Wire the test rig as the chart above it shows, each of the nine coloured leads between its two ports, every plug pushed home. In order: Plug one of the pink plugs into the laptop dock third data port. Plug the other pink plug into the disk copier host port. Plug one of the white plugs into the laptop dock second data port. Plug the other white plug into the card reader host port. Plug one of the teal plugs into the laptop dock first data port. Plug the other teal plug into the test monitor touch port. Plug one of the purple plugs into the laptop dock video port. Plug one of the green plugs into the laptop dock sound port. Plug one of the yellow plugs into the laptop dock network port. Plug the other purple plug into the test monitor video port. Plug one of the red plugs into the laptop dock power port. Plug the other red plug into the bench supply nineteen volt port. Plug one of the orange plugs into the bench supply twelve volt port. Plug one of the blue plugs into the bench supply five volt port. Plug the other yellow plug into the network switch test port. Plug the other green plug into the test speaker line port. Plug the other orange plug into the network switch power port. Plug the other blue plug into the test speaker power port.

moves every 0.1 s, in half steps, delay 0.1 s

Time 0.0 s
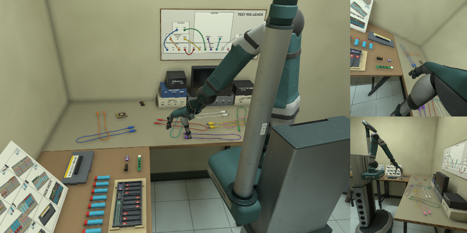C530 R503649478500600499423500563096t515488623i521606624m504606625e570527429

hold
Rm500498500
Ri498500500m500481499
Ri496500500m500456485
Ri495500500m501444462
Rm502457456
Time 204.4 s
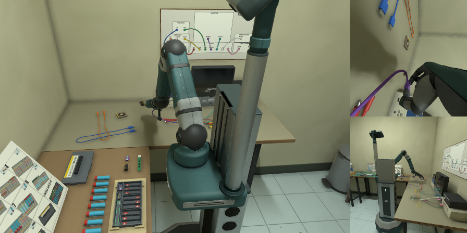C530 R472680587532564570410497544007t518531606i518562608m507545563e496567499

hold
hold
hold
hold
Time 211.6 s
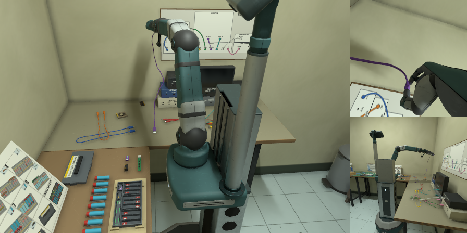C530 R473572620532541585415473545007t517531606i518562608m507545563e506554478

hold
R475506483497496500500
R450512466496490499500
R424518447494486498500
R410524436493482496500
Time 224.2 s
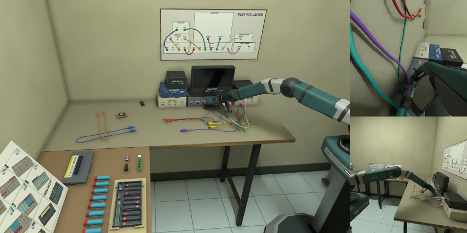C530 R562694628505565576400497508007t517532607i518562608m507545563e639617529

R499500504499500501500
hold
hold
R503502503t502516492i503484491
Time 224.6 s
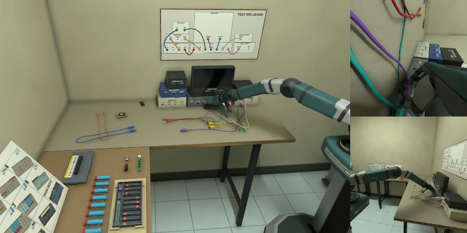C530 R562694629505566575400497509007t517532607i518562608m507545563e639618529

R507502504500500500500t501513494i502487493
R511502502t502510495i502489494
R513502503500502500500t501508496i502490496
R511504502t501507497i502490496
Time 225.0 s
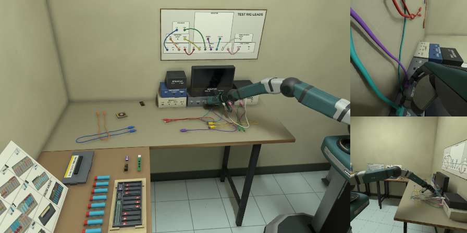C530 R562694629505565575400497509006t517533606i518564608m507545563e640617529

R509504502t501505497i501490496
Rt501504498i501490496
Ri501491496
Rt501505498i501490496
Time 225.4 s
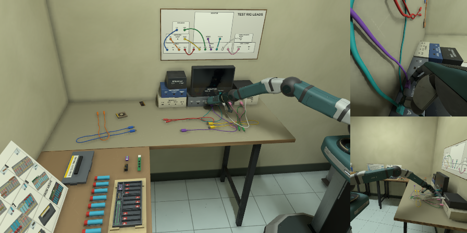C530 R563694629505566575400497509007t517533606i518565609m507545563e640616530

Rt501509496i502486493m500500501
Rt502510495i503484492
R503502505m500501500
R503502508
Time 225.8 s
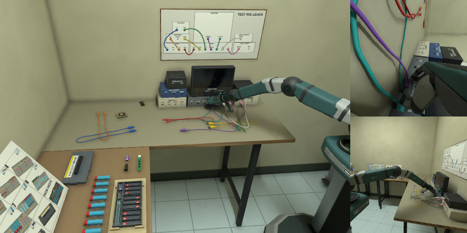C530 R564694629506566575401497510006t518533605i519564609m507545564e640616530

R501504508m500500499
R502504510
R502504510
R503504508
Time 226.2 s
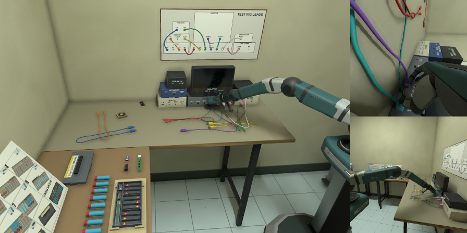C530 R564694629506566575401498510006t519533605i520563609m507545563e640616530

hold
hold
hold
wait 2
R500502503
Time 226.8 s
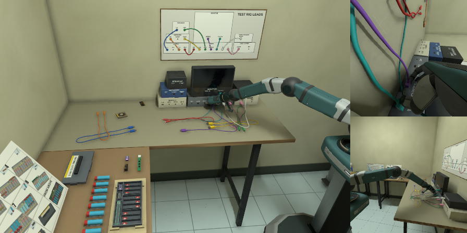C530 R564694630506565575401498510006t519533605i520563608m507545563e640617530

R500502500t500510496i500487494
Rt500506497i500490495m500500503
Rt499499500i499498498m500499506
Rt499495502i499503499m500499510
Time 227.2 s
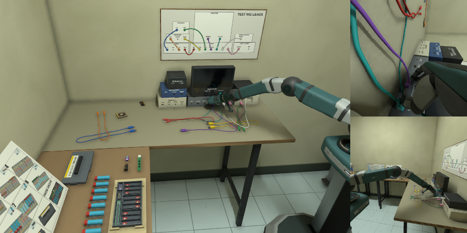C530 R564694629506566575401497510006t518533605i518563608m507545564e640616530

Rt499494502i499504499m500499509
R499502501t499493503i499505500
Rt500494501i500502500
hold
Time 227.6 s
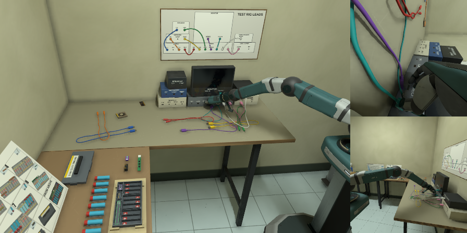C530 R564694630506566575401497510012t517528607i517567607m507543574e640616530

hold
hold
R506488487
R511474472
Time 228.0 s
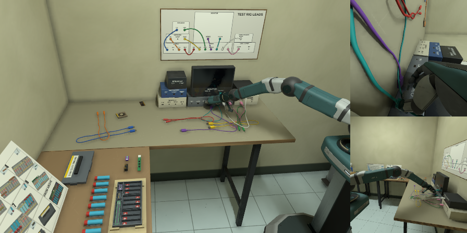C530 R564694630506566575401497510014t517526606i517567607m507543574e640616530

R512462457501498501500
R512458444500496500500t500501500
R513456431497496500500t500502499
R516454421494496500500t500499499i500503500
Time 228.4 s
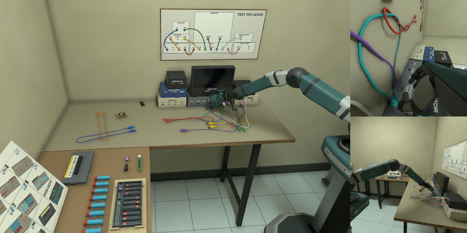C530 R567686620504565576400497508016t517525607i517567607m507543574e642603526

R524450412483504504500
R534446407469512505500
R542444407458520505500
R547444408454524507500
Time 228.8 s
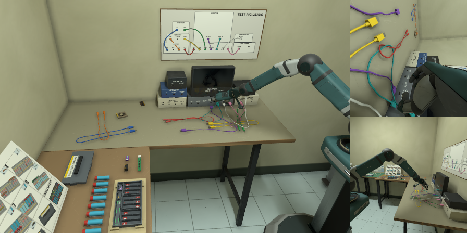C530 R572676601504576565401495512018t517524606i517570607m507543574e646584517

R542452419458524505500
R532464437466520502500
R516480466479512500500
R505492488
